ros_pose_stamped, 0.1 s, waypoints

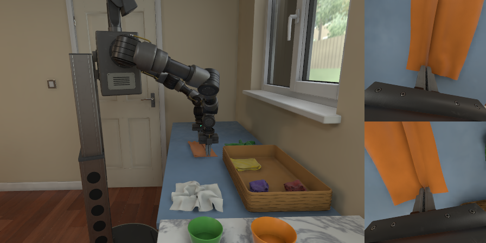R 519 -78 816, 3 9 -100, 95 -31 0, 2. L 582 169 818, -3 -10 -99, -95 31 0, 2. Base. Camera -49 -1200 1299, 33 92 -22, 94 -35 -2
right_pose: {position: {x: 0.5190, y: -0.0783, z: 0.8157}, orientation: {x: -0.809, y: -0.585, z: -0.041, w: 0.028}}
right_gripper: {position: 0.0023}
left_pose: {position: {x: 0.5824, y: 0.1686, z: 0.8177}, orientation: {x: 0.587, y: -0.808, z: 0.030, w: 0.041}}
left_gripper: {position: 0.0023}
base: {forward: 0.0000, left: 0.0000, turn_left: 0.000}

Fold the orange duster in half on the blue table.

right_pose: {position: {x: 0.5213, y: -0.0790, z: 0.8146}, orientation: {x: -0.809, y: -0.585, z: -0.040, w: 0.028}}
right_gripper: {position: 0.0383}
left_pose: {position: {x: 0.5846, y: 0.1678, z: 0.8165}, orientation: {x: 0.587, y: -0.808, z: 0.032, w: 0.041}}
left_gripper: {position: 0.0383}
